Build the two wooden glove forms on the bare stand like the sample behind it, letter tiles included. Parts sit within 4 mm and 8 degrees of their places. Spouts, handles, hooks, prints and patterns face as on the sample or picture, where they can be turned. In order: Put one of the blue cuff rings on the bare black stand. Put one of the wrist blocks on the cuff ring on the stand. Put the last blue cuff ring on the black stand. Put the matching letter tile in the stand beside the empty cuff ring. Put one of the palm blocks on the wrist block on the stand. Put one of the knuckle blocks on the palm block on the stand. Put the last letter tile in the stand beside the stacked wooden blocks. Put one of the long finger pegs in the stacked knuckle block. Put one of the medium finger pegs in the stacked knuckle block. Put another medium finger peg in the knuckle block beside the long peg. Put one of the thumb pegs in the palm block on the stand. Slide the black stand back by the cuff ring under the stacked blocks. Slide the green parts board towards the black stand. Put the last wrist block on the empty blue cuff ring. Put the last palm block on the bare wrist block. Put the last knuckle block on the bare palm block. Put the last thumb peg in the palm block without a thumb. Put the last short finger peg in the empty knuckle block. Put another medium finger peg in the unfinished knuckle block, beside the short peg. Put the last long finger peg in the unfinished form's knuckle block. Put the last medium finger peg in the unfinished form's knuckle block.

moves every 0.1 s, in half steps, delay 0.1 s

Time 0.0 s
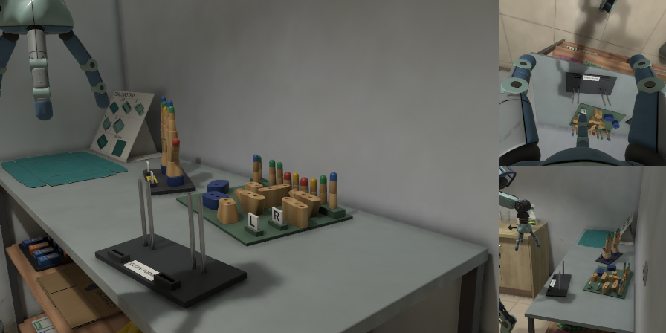C512 R433508398500600500463500593142t500418647i571541647m429541647e356439357

hold
R500502500
Re500492500
Re502482501
Re503472502
R500504500e503466502
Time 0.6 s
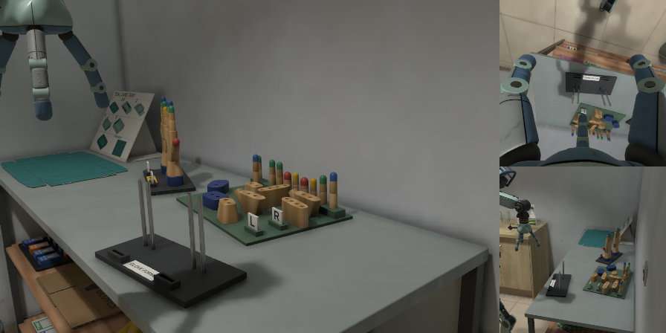C512 R433508398500600500463500593142t500418647i571541647m429541647e356437357

Re505462503
Re507458504
Re509456505
Re509458505
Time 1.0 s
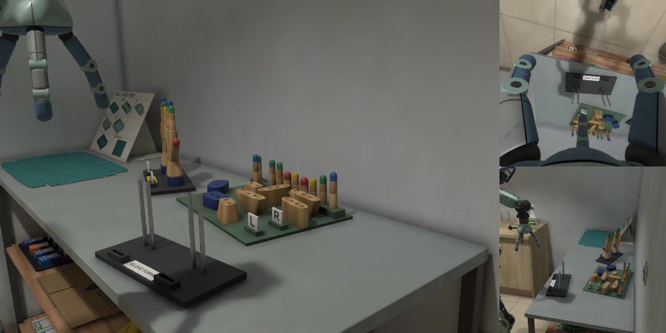C512 R433508398500600500463500593142t500418647i571541647m429541647e357429358

R500500500e509462505
Re509466505
R500498500e507474504
Re505482503
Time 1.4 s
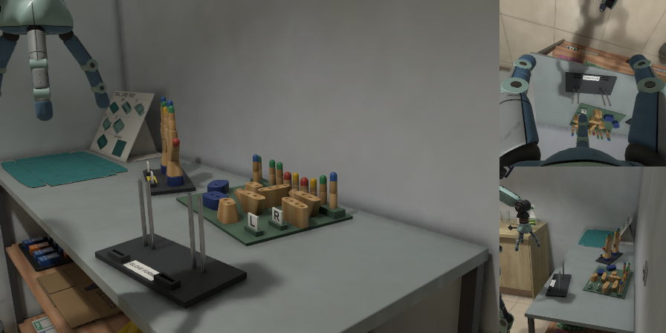C512 R433508398500600500463500593142t500418647i571541647m429541647e359420359

hold
R498498499
hold
hold
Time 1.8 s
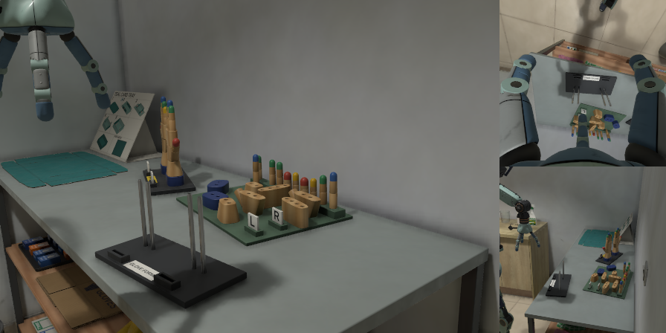C512 R433509398500600500463500593142t500418647i571541647m429541647e360418359

hold
R513498501500498500500t500502500i498499500m502499500
R528498500500494500500t500512500i490494500m510494500
R545500499500488500500i490494500m510494500
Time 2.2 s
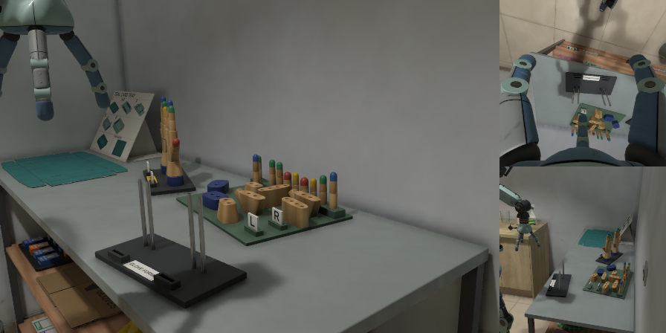C512 R434508398500600500463500593142t500419647i570541647m430541647e360418360

R557500498500486500500t500510500i491495500m509495500
R557500498501488498500t500507499i491495499m509495499
R550500497501488498500t500506500i491495500m509495500
R535498500t500505500i497498500m503498500
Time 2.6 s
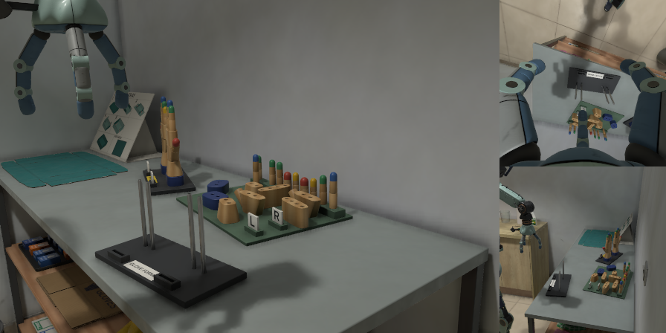C512 R445508398500600500454500589119t500432647i559534647m441534647e369421363

R519498499500496500500t500506500i497498500m503498500
R507500500t500502501i490494500m510494500
Rt500500499i498499500m502499500
Rt500502500
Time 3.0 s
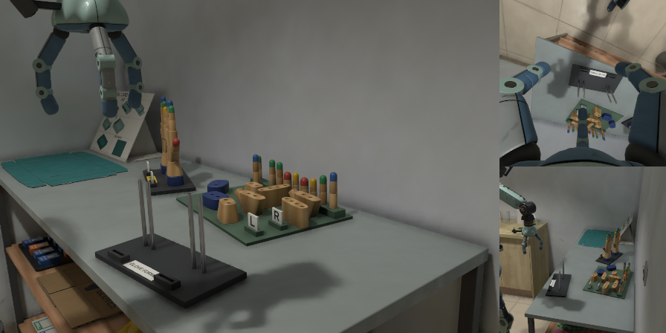C512 R450508397500600500451500587107t500438647i553531647m447531647e373422364

hold
hold
B501502501
B503505503
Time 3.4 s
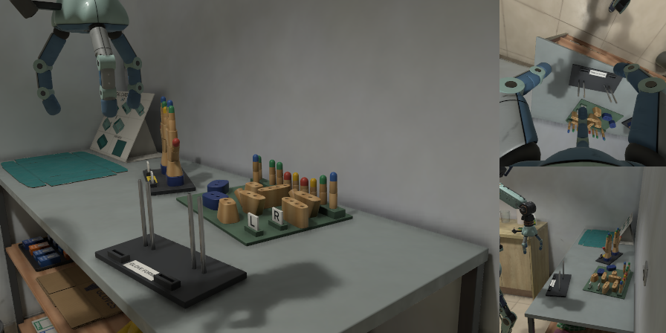C512 R450508397500600500451500587103t500440647i552530647m448530647e373422364

B505509504
B507513506
B508517508
B510520510
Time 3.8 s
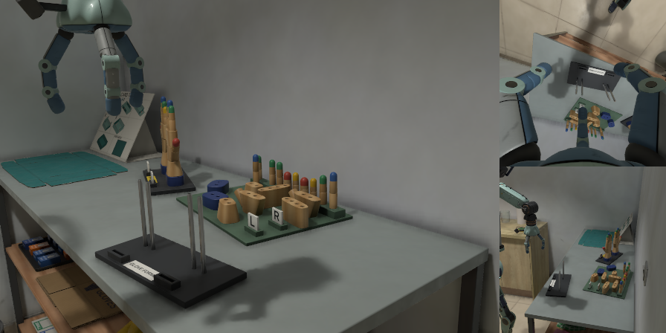C512 R450508403500600500450500586103t500440647i552530647m448530647e373422368

B512523511
B513526512
B514529514
B516531515
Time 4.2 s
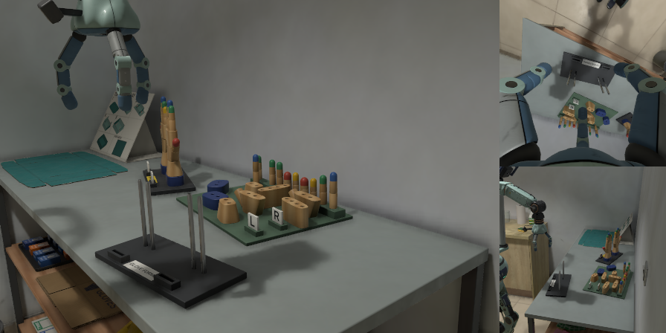C512 R449508417500600500447500585103t500440647i552530647m448530647e373422380

B517533516
B518535517
B518536518
B519537518
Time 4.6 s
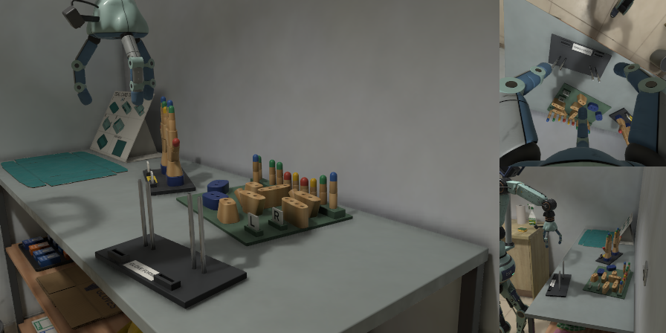C512 R447508439500600500443500582103t500440647i552530647m448530647e373422398

B519538518
B519538518
B519538519
B519538519
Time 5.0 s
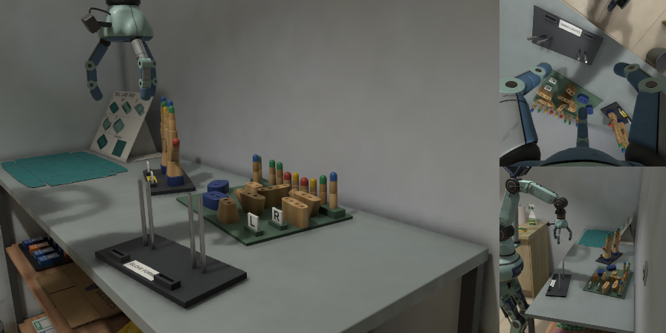C512 R444508463500600500438500579103t500440647i552530647m448530647e372422418

B519538518
B518537517
B517535517
B517532516
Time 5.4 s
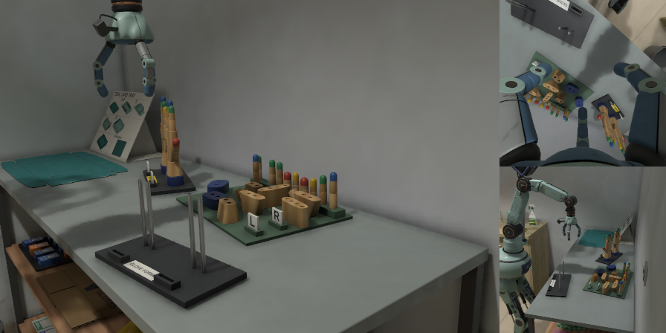C512 R439508487500600500434500575103t500440647i552530647m448530647e370422438

B516530515
B514528513
B512525512
B511522511
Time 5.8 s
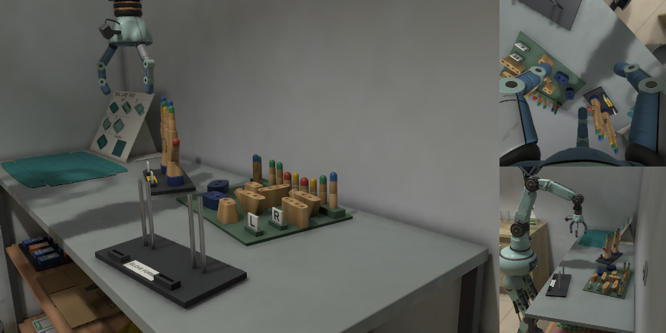C512 R434508506500600500431500572103t500440647i552530647m448530647e367422454

B510519509
B508516507
B507512506
B505508504
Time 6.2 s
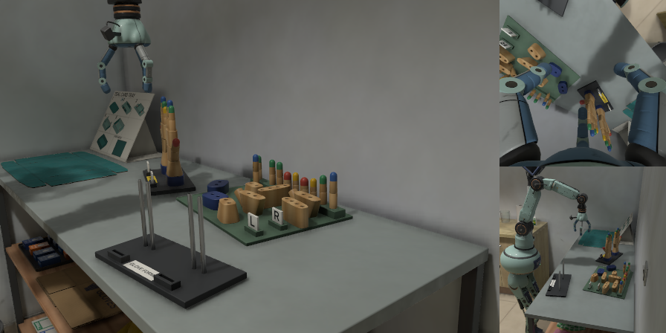C512 R430508518500600500428500570103t500440647i552530647m448530647e365422465

B502504502
hold
hold
hold
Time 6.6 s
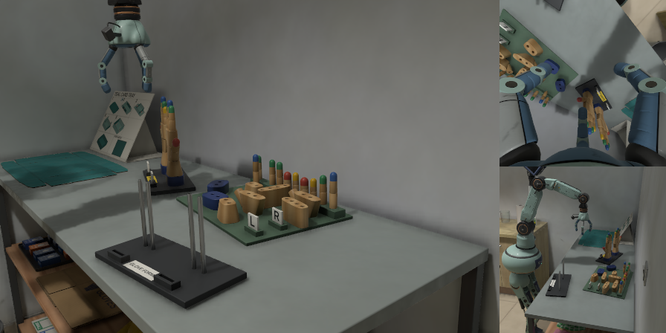C512 R429508522500600500428500569103t500440647i552530647m448530647e364422467

hold
hold
hold
hold
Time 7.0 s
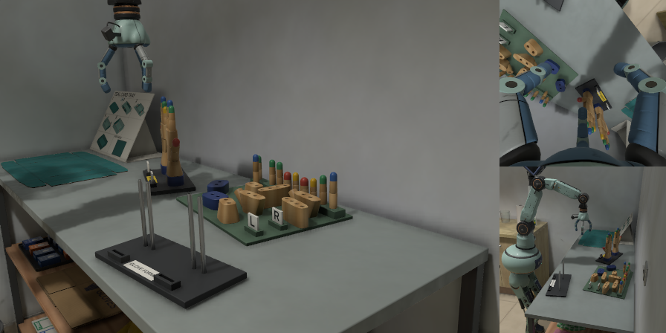C512 R429508521500600500428500569103t500440647i552530647m448530647e364422467

E494501
E472502
E440505
E407508
E383510
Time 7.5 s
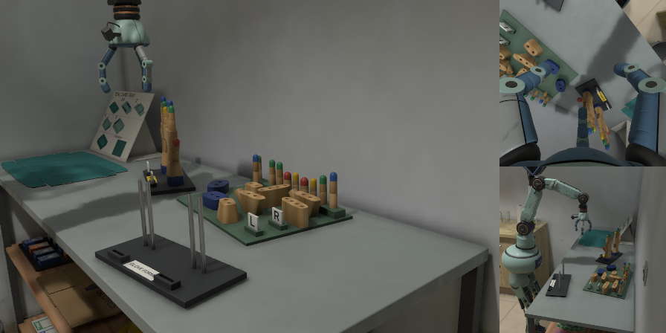C512 R429508522500600500428500569103t500440647i552530647m448530647e364422467

E373511
E380510
E403508
E437505
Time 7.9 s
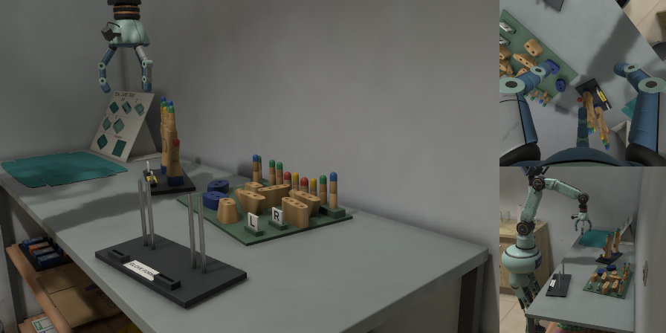C512 R429508521500600500428500569103t500440647i552530647m448530647e364422467

hold
hold
hold
hold
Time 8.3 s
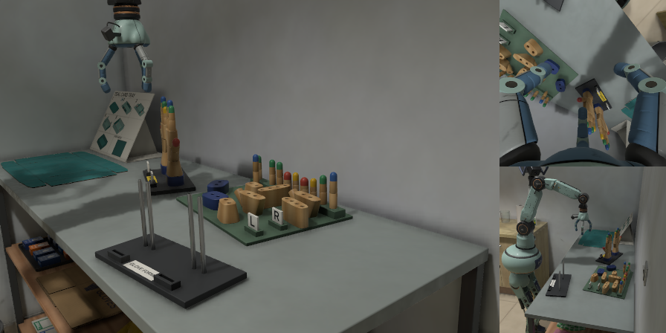C512 R429508521500600500428500569103t500440647i552530647m448530647e364422467

hold
hold
R510510502500498500500
R522522504500494500500
R538540507502490498500
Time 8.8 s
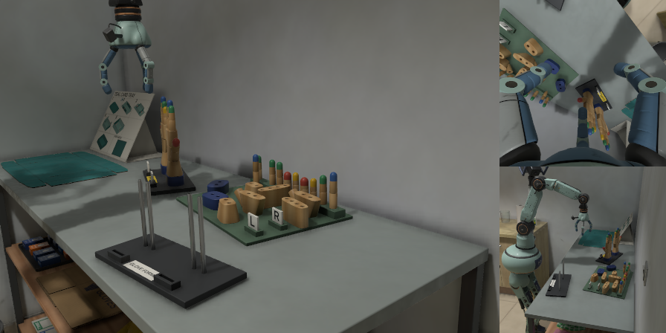C512 R430510522500600500427500568103t500440647i552530647m448530647e365423468

R550554511502488496500
R560566513502486496500
R566572515502484496500
R568574515502482496500
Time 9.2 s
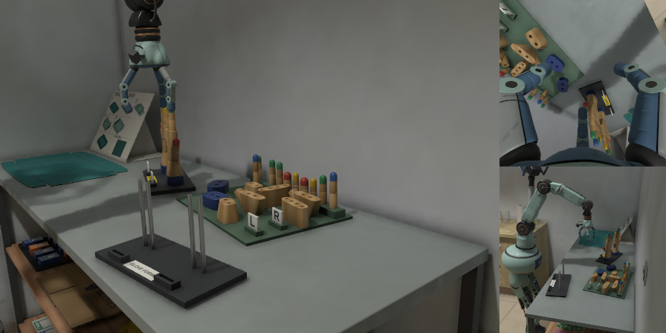C512 R440520524502600501422500562103t500440647i552530647m448530647e374428473

R570576515502482496500
R566578515502484496500
R562582513502486496500
R554584511502486496500
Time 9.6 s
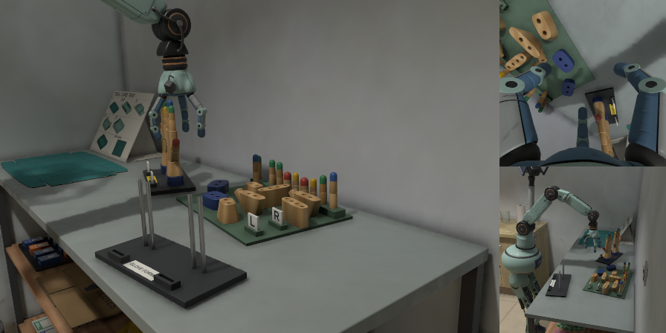C512 R457539527503600503414501550103t500440647i552530647m448530647e388438480

R548590511502488494500
R536594507502492496500
R526594506502494496500
R516582504
